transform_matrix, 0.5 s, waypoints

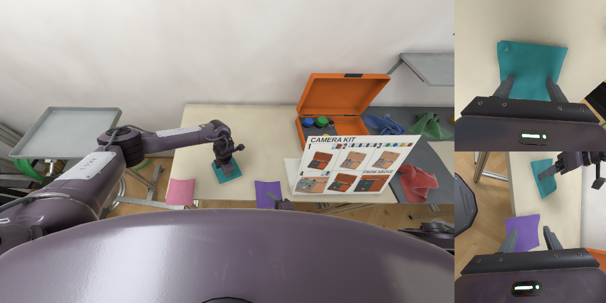R 247 -170 89, 66 26 -71, 73 -1 68, 55. L 422 13 15, 0 -1 -100, -91 -42 0, 68. Base. Head 0 60. Camera 120 -2 726, 49 0 -87, 0 -100 0
right matrix: -0.175 0.734 0.656 0.247 0.965 -0.006 0.264 -0.170 0.197 0.679 -0.707 0.089; gripper: 0.055
left matrix: 0.417 -0.909 -0.001 0.422 -0.909 -0.417 -0.006 0.013 0.005 0.003 -1.000 0.015; gripper: 0.068
base: 0.000 0.000 0.000
head: 0.001 1.051

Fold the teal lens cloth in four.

right matrix: -0.175 0.734 0.656 0.248 0.965 -0.006 0.264 -0.170 0.197 0.679 -0.707 0.089
left matrix: 0.652 -0.758 -0.005 0.398 -0.758 -0.652 -0.007 0.011 0.002 0.008 -1.000 0.012
base: -0.001 0.000 0.000
